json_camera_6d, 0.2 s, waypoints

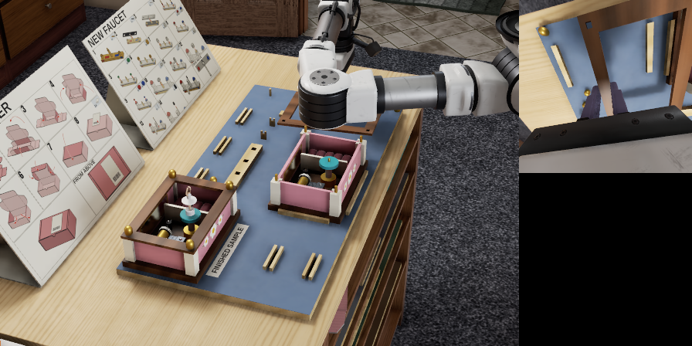R 178 -173 1936, 7 83 56, -32 55 -77, 19. Base. Camera 1060, -2 -82 -57
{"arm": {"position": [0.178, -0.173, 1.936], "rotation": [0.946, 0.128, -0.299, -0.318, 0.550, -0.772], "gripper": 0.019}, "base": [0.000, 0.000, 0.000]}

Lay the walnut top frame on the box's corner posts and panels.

{"arm": {"position": [0.122, -0.145, 1.824], "rotation": [0.914, -0.265, 0.308, 0.403, 0.499, -0.767], "gripper": 0.013}, "base": [0.001, 0.000, 0.000]}
